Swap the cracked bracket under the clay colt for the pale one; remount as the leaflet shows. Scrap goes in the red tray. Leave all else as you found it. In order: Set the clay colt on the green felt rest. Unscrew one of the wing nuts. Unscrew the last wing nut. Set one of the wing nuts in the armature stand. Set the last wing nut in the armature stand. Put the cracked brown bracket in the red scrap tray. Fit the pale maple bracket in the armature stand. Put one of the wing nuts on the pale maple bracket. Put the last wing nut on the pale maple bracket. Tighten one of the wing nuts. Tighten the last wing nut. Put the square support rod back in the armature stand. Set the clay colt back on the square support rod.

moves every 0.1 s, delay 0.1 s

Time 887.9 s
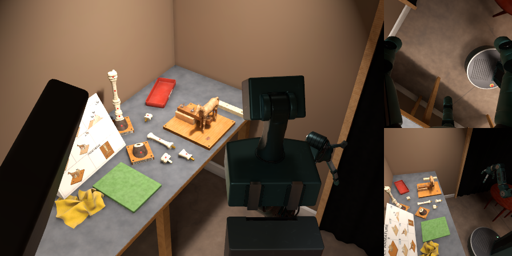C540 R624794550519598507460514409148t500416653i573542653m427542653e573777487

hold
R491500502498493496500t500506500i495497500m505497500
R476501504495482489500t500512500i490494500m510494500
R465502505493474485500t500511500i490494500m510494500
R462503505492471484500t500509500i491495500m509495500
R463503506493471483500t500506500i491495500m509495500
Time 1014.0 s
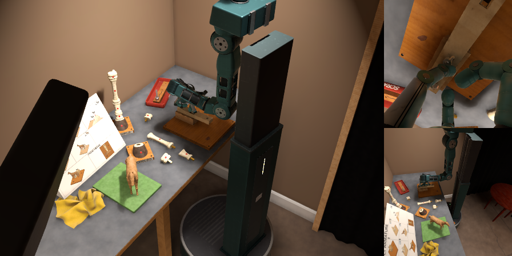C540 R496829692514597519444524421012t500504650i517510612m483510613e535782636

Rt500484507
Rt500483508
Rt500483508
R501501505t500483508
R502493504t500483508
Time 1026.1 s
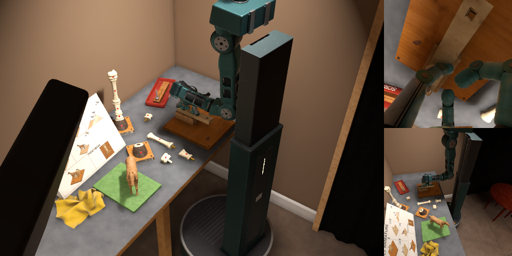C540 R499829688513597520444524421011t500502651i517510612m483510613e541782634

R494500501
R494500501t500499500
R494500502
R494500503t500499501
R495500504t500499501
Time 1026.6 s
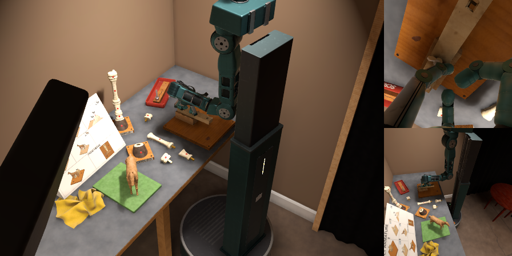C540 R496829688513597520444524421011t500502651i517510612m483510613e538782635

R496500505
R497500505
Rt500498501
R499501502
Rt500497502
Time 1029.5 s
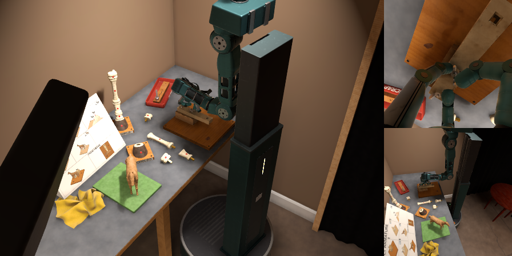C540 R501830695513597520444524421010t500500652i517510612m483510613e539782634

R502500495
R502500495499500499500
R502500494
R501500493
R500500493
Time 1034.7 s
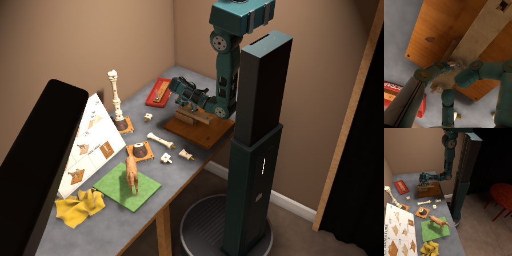C540 R498829697514597520445524420011t500498654i517510612m483510613e536782636

R505500498
R505500498
R505500497t500501499
R505500496
R504500496
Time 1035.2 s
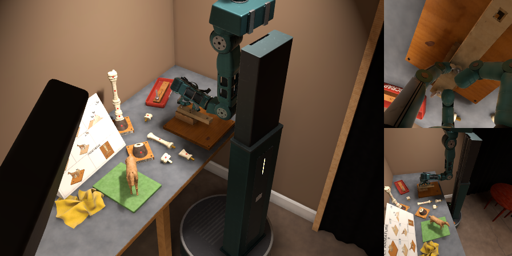C540 R500829696513597520445524420010t500499653i517510612m483510613e538782634

R504500495
R503500495t500501499
R503500494
R502500494t500502499
R501500494t500503499
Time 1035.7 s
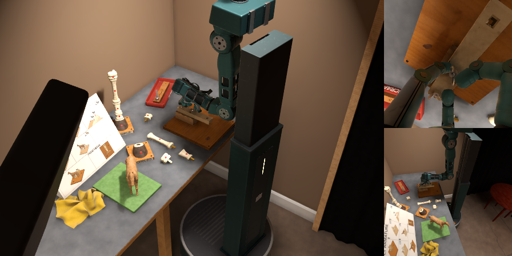C540 R502829694514597520445524420011t500498653i517510612m483510613e540782633

R499500494
R499500494t500504498
R498500494
R498499494
R497499494t500505497
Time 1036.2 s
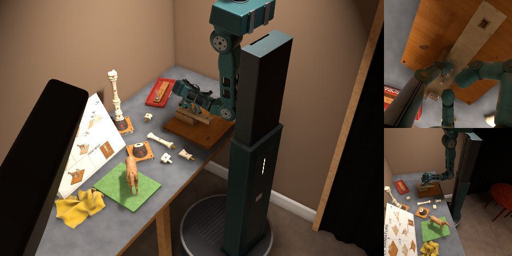C540 R502829692514597520445524420011t500498654i517510612m483510613e541782633

R496500495
R494500495
R493500496t500505497
R493500497t500506497
R493500497
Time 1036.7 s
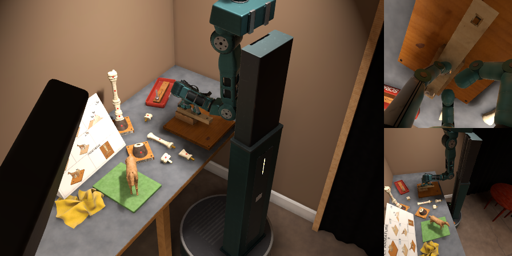C540 R501829689514597520445525420011t500498654i517510612m483510613e541782633

R492499498t500508496
R490500498
R489500499t500510495
R489500500t500511494
R499500500500500500500
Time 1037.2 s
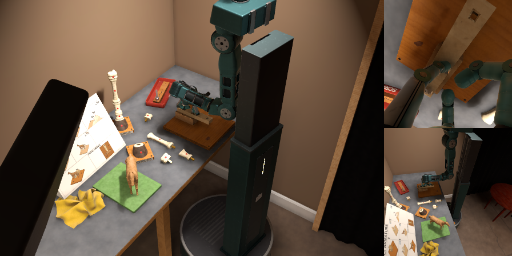C540 R499829689515597520445525421012t500496655i517510612m483510613e540782634

Rt500513493
Rt500511493
hold
hold
Rt500506496
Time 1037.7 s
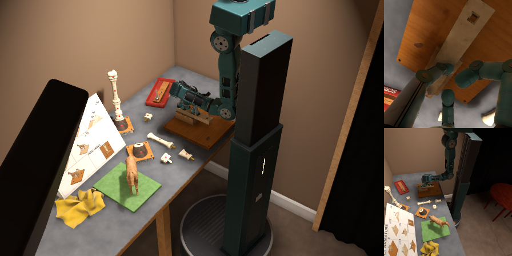C540 R500829689516597520445525421011t500502651i517510612m483510613e540782634

R496494500
R497483501t500505497
R490476509499497501500t500504498
R476478524497491502500t500499501
R465484535496487502500t500495504
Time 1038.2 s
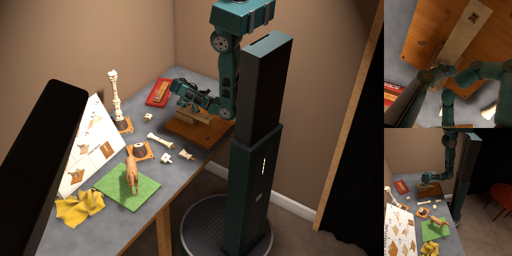C540 R499824690514597520446524420014t500507648i517510612m483510613e539782634

R460488540495486502500t500494504
R458491541495486502500
R458495541495485502500t500497501
R458497540495485503500
R459500540495485503500
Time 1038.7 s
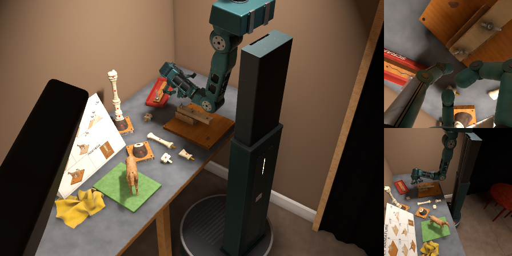C540 R479818709508599513466515407010t500501653i517510612m483510613e520781647

R459502540495485503500
R458505540495485503500
R458508540495485503500
R458511539495485503500
R466510531496488503500
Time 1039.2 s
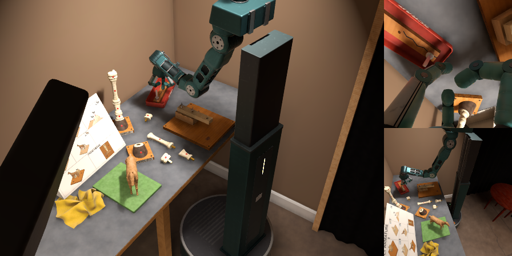C540 R457820730502600504492504400010t500500653i517510612m483510613e502772665

R482505517
hold
hold
hold
hold
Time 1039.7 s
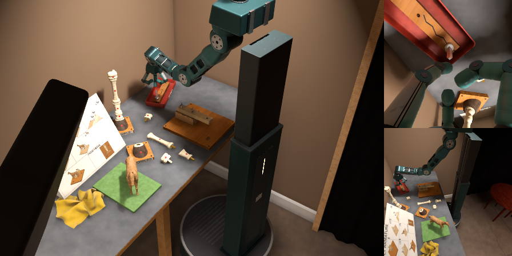C540 R448822738499600500503500400010t500500653i517510612m483510613e496765674

R499501500i500500501
Rt500490504i502501510m497502509
Rt500468508i516509530m484509529
Rt500437505i539522539m461523539
Rt500431497i547527529m453527529
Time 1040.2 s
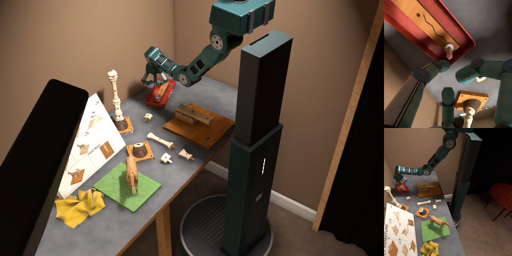C540 R448823738499600500502500400022t500488657i520512625m480512624e496765674

Ri541523511m459523511
hold
Rt500490496
Ri503502499m497502499
Rt500501499i499499500m502499500
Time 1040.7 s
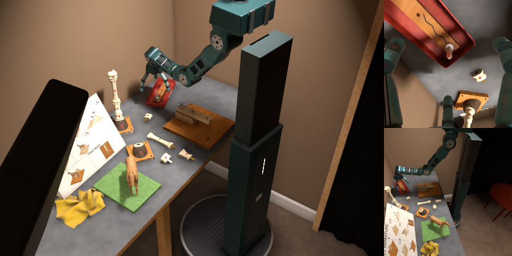C540 R448823738499600500502500400147t500419654i572541653m428541653e496765674

R500502500t500511500i493496500m507496500
R500504500t500514500i490494500m510494500
R501505500i491495500m510494500
R501505500t500506499i491495499m509495499
R501505500500501499500t500503500i491495500m510494500
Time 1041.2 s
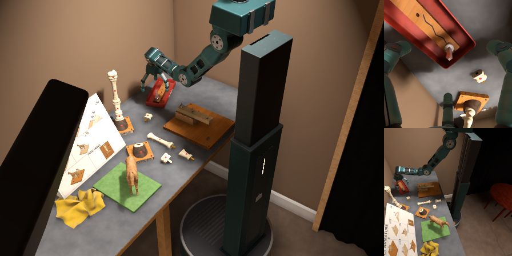C540 R448824738499600500503500400126t500430653i563536653m438536653e496765674

R501505500t500504500i491495500m510494500
R500505500t500505500i490494500m511494500
R501505500t500507500i490494500m510494500
R500505500t500508500i490494500m510494500
R501505500500501500500t500509500i490494500m510494500
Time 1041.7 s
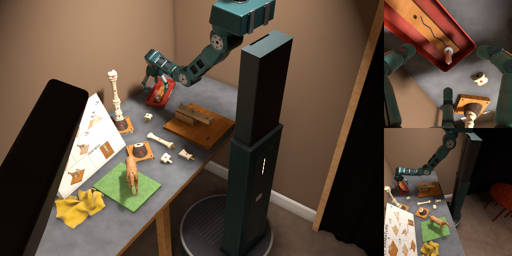C540 R448827738500600500502500400099t500437653i549528653m453527652e496765674

R501505500t500509500i490494500m510494500
R501504500t500508500i490494500m510494500
R500504500t500508500i489494500m510494500
R500505500500501500500t500512500i490494500m504497500
R500505500t500512500i495497500m505497500
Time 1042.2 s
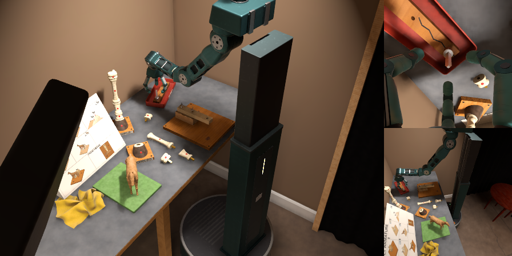C540 R449829738500600500501500400068t500451653i534520653m467519653e496765674

R501505500t500512500i497498500
R501505500t500501499i497498499m503498499
R501505500t500504499i492495498m508495498
Rt500504500i499500500m501500500
R500501500t500504499i498499499m502499499
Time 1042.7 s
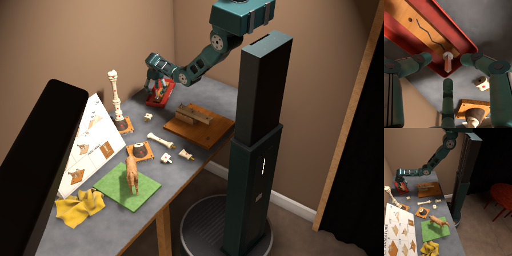C540 R449832738500600500500500400049t500462652i526515652m473515652e496765674

Rt500500501i501501501m499500501
Rt500504501
Rt500503501
Rt500505500
R500501500t500503499i495497499m505497499
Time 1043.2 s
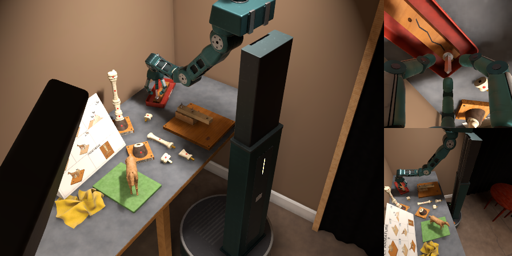C540 R449832738500600500500500400043t500469653i525515653m475515652e496765674

R500507500t500502500i499500500m501500500
R500515500
R500519500i502501500
R500520500
R500518500
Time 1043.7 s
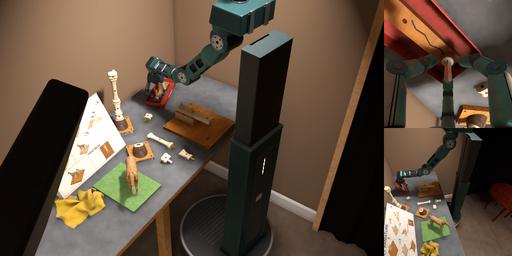C540 R449838738500600500500500400040t500471653i524514652m476514652e495764675

R500514500
R500508500
hold
hold
R500500500t500503500i499499500m502499500
Rt500506500i496498500m504498500
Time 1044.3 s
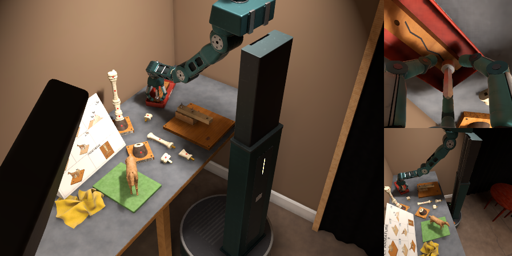C540 R449843738500600500500500400040t500471653i525514652m476514652e493762677

hold
Rt500506500i496498500m504498500
Rt500506500i496498500m504498500
Rt500506500i496498500m504498500
Rt500506500i496498500m504498500
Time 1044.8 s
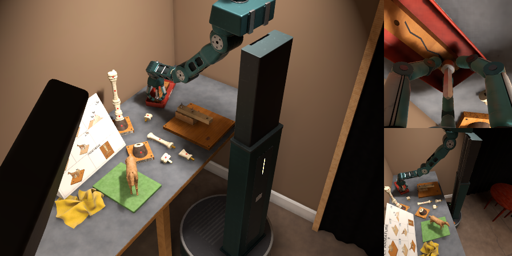C540 R449843738500600500500500400028t500480653i520512652m480511652e493762677

Rt500501499i496498500m504498500
Ri496498500m504498500
Ri499500500m502499500
Rt500506499i495497498m505497498
Rt500510497i490494495m510494495
Rt500512495i486492492m514492492
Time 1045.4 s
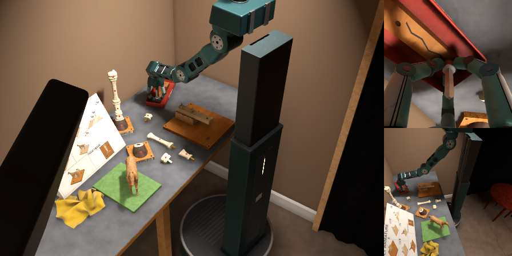C540 R449843738500600500500500400018t500484652i516509653m485509653e493762677

hold
hold
hold
R500494500500501500500m513493493
R500487500
R500478500
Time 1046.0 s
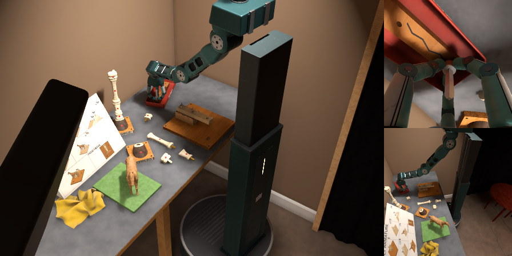C540 R449842738500600500499500400016t500486652i516509652m485508652e493762677

R502472499
R509466499500505500500
R518465498500511500500
R524467498500516500500
R528470497500518499500
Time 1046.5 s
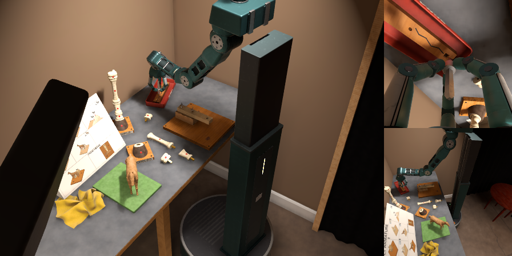C540 R454826737499600501489501401016t500486652i516509652m485508652e498767673

R530471497499519499500
R528473497499518500500
R518483498499512500500t500510495i487494493m513494493
Ri487494493m513494493
R501500500500501499500i487494493m513494493
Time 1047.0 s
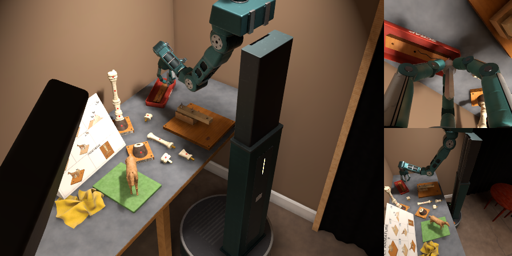C540 R466814736499600500463500407016t500486652i516509652m485508652e503770671

R499500501500500499500i487494493m513494493
Ri487494493m513494493
Ri487494493m513494493 B494500500
Ri487494493m513494493 B483500501
R502499499i487494493m513494493 B471500502
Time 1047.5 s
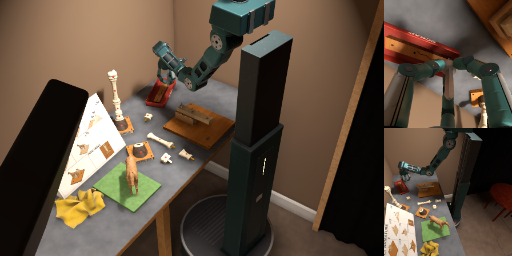C540 R466815735500600500463500407016t500486652i516509652m485508652e503769671

Ri487494493m513494493 B460500503
Ri487495493m513495493 B450500504
Ri487495493m513495493 B442500504
Ri486495494m513495493 B437500505
Ri486495494m513495493 B432500505
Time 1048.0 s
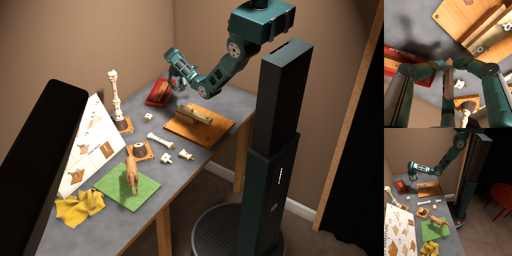C540 R483814717500600500464500407016t500486652i516509652m485509652e518769655

Ri486495494m513495493 B431500506
Ri486495493m513495493 B432500505
Rt500511495i486495494m513495494 B436499505
Ri486495494m513495494 B441500505
Ri486495494m513495494 B449500503
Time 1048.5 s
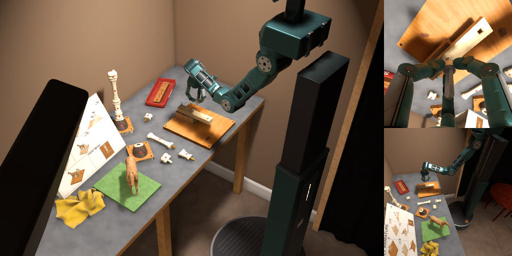C540 R506814692500600500466500406016t500486652i516509652m485509652e543770631

Ri486495493m514495493 B459500502
Ri486495493m514495493 B470500503
Ri486495493m514496493 B482500501
Ri486496493m514496493
Ri486496493m514496493
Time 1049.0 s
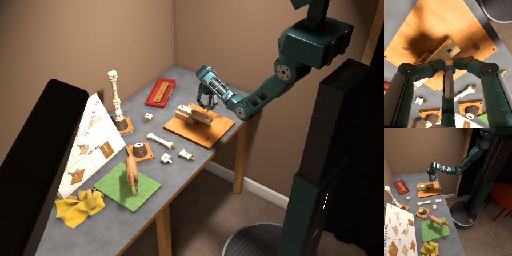C540 R518814680500600500466500406016t500486652i516509652m485509652e557770617

Ri486496494m514496494
Ri486496494m514496494
Ri486496494m514496494
Ri486496493m514496493
Ri486496493m514496493
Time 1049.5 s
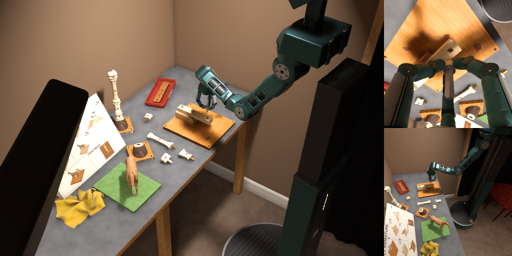C540 R518814681500600500466500406016t500486652i516509652m485509652e557770617

Ri486496493m514496493
Ri486496493m514496493
Ri486496494m514496494
Ri486496494m514496494
R501511499i486496494m514496494
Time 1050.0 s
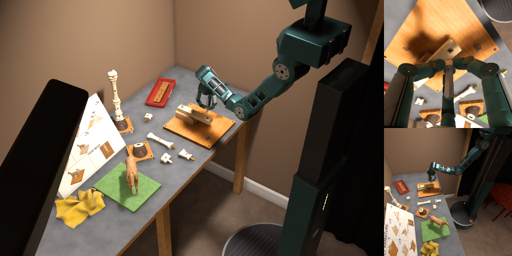C540 R518814681500600500466500406016t500486652i516509652m485509652e557770617

R501527500i485496493m514496493
R501528500i485496493m514496493
R501514500i485496493m514496493
Ri485496493m514496493
Ri485496493m514496493
